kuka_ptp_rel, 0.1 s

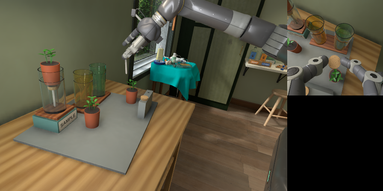R joints 69 85 103 87 -96 78 47, 748 -151 246, 50 38 -78, 63 -78 2, 26, tips 0 -27 175, 30 109 168, 0 22 178, -30 109 168. Torso joints 744. Camera 211 411 413, 55 -73 -42, -77 -64 10

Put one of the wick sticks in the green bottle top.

PTP_REL {A1 -2.46, A2 -0.59, A3 -0.37, A4 -0.55, A5 -4.08, A6 -1.94, A7 9.01}
GRIP(10.4)
SET_torso({t1 1.7})
